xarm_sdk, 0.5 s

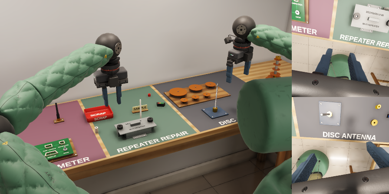R 631 -639 986, 0 0 -100, 0 -100 0, 110. L 788 -107 994, 0 0 -100, -34 -94 0, 36. Camera -88 461 1560, 68 -56 -47, -64 -76 -2
right.set_servo_cartesian([630.9, -638.6, 986.5, -179.9, 0.1, 0.0])
right.set_gripper_position(850)
left.set_servo_cartesian([787.7, -107.2, 993.8, -180.0, 0.3, -19.8])
left.set_gripper_position(276)

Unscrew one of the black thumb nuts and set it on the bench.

right.set_servo_cartesian([630.6, -638.1, 987.0, -180.0, 0.0, 0.0])
left.set_servo_cartesian([840.2, -174.9, 946.6, -179.9, -0.3, -43.4])
